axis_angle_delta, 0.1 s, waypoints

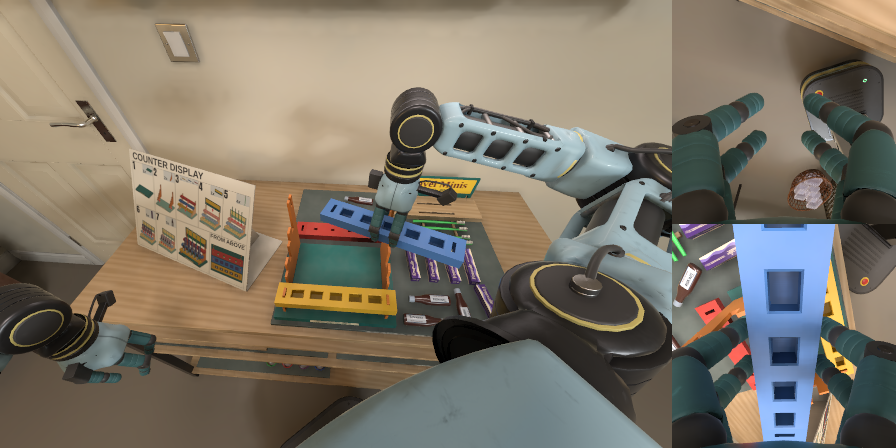R 330 -314 254, -1 0 -100, -52 85 1, 47, tips 18 -31 130, 19 32 131, -19 32 131, -19 -32 131. L 426 219 107, -1 1 -100, -33 -94 -1, 31, tips 19 23 131, 19 -24 131, -19 -24 131, -19 24 131. Base. Head -33 48. Camera 119 -44 627, 56 -37 -74, -55 -83 0

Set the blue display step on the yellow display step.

right position: 2.7 5.9 -5.1; rotation: 0.04 -0.02 1.00 12.6; gripper: 3.3; thumb: 0.0 2.6 -0.8; index: 0.0 -4.1 -1.8; middle: 0.0 -4.0 -1.7; ring: 0.0 4.0 -1.7
left position: -0.1 -0.1 0.0; rotation: -0.49 -0.87 0.09 0.5; gripper: 3.1; thumb: 0.0 -0.1 0.0; index: 0.0 0.0 0.0; middle: 0.0 0.0 0.0; ring: 0.0 0.0 0.0
base: 0.0 0.0 0.0
head: 0.4 0.0
